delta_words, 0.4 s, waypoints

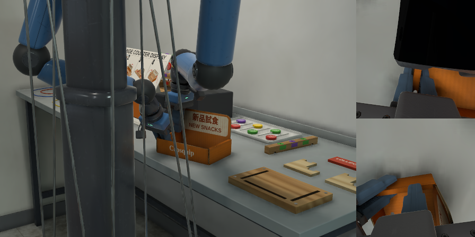R -3 405 1472, -9 100 3, 59 3 81, 0. L -39 442 1435, 28 83 47, 80 7 -59, 14. Base. Camera 468, 0 25 97, 100 0 0

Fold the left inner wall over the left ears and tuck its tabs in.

R right 1 down 15 tipaway 0 L right 0 tipaway 0 open 39 B500500500
